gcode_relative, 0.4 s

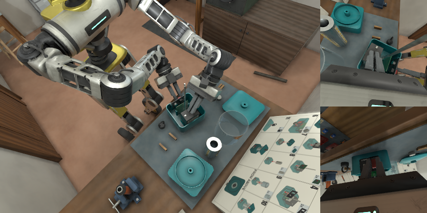R 408 27 50, 65 -28 -71, 40 92 0, 14. L 506 -21 107, -10 -69 -72, -99 16 -1, 4. Base. Camera 647 -292 707, -37 32 -87, 81 57 -14

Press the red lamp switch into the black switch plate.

T1 G91 G1 X1.0 Y-0.6 Z-0.1 A0.0 B-0.2 C0.1 S24.6
T2 G91 G1 X0.0 Y0.0 Z0.0 A0.0 B0.0 C0.0 S6.9
